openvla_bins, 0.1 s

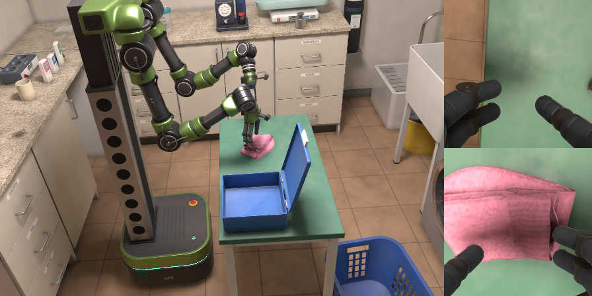R 133 -50 1834, 8 81 58, -43 55 -71, 61, tips 0 -40 146, 12 39 147, -12 39 147. L 143 -214 1981, 15 82 55, 2 55 -83, 30, tips 0 24 145, 12 -23 146, -12 -23 146. Camera 1928, -8 -81 -58

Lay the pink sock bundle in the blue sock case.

128 129 128 128 128 128 125 128 128 128 128 128 128 128 128 128 128 128 128 128 128 128 61 128 128 128 128 128 128 128 128 128
